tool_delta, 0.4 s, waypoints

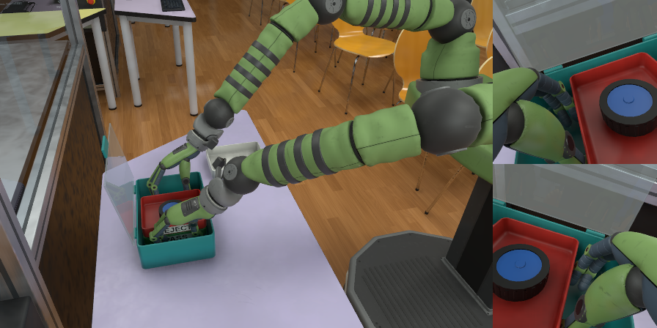R -176 687 829, -2 96 -27, -99 -6 -14, 69, tips 15 -1 145, 23 83 144, 6 83 144. L -144 688 690, -14 96 23, 95 6 30, 69, tips 15 1 145, 23 -83 145, 6 -83 144. Camera 717, 0 57 82, 100 0 0

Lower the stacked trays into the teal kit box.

R505499504500501499499t502498499i501499500m500500500 L505501503500501501499t503500500i502500499m500500500
